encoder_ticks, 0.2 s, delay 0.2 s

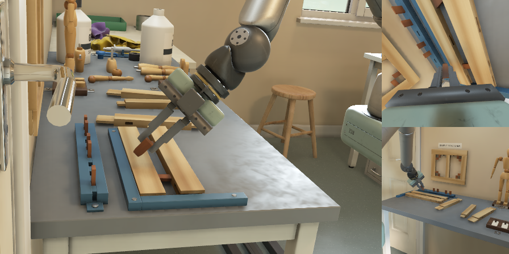R joints 5 40 28 111 -115 28 51, 654 144 845, 68 0 -73, -68 38 -63, 15. Torso joints 457. Camera 799 856 1121, -27 -91 -32, -96 26 9
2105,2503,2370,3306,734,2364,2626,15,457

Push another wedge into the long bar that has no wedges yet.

2021,2459,2302,3449,510,2455,2390,0,457
